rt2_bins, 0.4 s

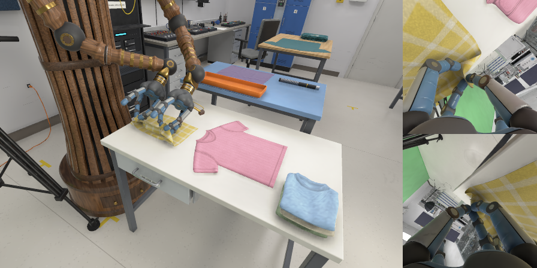R 393 94 754, 31 -74 -59, 93 38 0, 0, tips 0 -8 181, 17 0 180, 0 9 180, -116 0 177. L 550 145 757, 30 -74 -60, 92 38 0, 0, tips 0 -1 176, 43 0 179, 1 -18 175, -116 0 177. Base. Camera 1191 -205 1231, -63 53 -57, 61 79 6

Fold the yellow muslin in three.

0 127 129 126 124 127 128 255 128 128 128 128 128 128 128 128 128 128 128 128 127 129 127 124 127 128 255 128 128 128 128 128 128 128 128 128 128 128 128 128 128 128
